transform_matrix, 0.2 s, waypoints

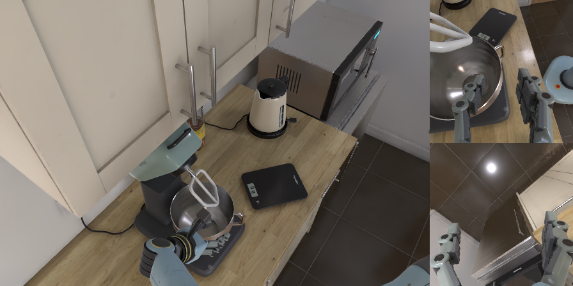R 515 -241 229, 0 0 -100, 0 100 0, 104. L 358 547 215, 46 -62 -64, -85 -53 -9, 47. Camera -71 633 1093, 63 -13 -76, -21 -98 -1
right matrix: -1.000 0.000 0.000 0.515 0.000 1.000 -0.001 -0.241 0.000 -0.001 -1.000 0.229; gripper: 0.104
left matrix: 0.277 -0.846 0.456 0.358 -0.580 -0.525 -0.623 0.547 0.766 -0.091 -0.636 0.215; gripper: 0.047

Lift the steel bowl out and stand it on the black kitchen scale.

right matrix: -1.000 0.000 0.000 0.515 0.000 1.000 0.000 -0.241 0.000 0.000 -1.000 0.229
left matrix: 0.283 -0.847 0.451 0.365 -0.583 -0.525 -0.620 0.541 0.761 -0.087 -0.642 0.200; gripper: 0.036
